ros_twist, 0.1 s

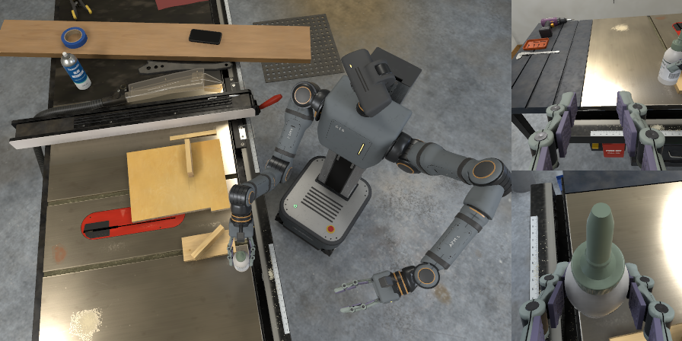R 687 -67 162, 60 42 -68, 57 -82 0, 51. L 629 257 310, 70 -61 -37, -67 -74 -6, 40. Camera 885 128 1460, -34 -24 -91, -58 81 0

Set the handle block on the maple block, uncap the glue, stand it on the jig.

right_twist: {linear: {x: 0.000, y: 0.000, z: 0.000}, angular: {x: 0.00, y: 0.00, z: 0.00}}
right_gripper: {position: 0.045}
left_twist: {linear: {x: -0.062, y: -0.004, z: -0.113}, angular: {x: -0.07, y: 0.66, z: -0.24}}
left_gripper: {position: 0.040}
